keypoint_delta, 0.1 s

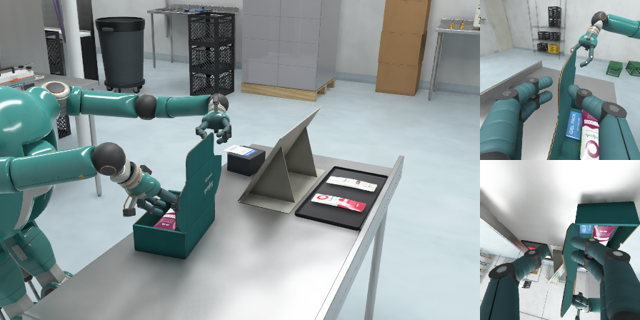R -176 582 1123, 45 75 49, -87 23 44, 30, tips 0 -24 145, 12 23 146, -12 23 147. L -76 505 1442, -3 17 -99, -100 3 4, 21, tips 0 19 145, 12 -19 147, -12 -18 147. Base. Camera 797, 0 37 93, 100 -1 0

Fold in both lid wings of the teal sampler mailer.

R500500500504499498496501502t500500500i500499500m500500500 L497501486509500500490500500t500495500i500506500m500505500 B500500500
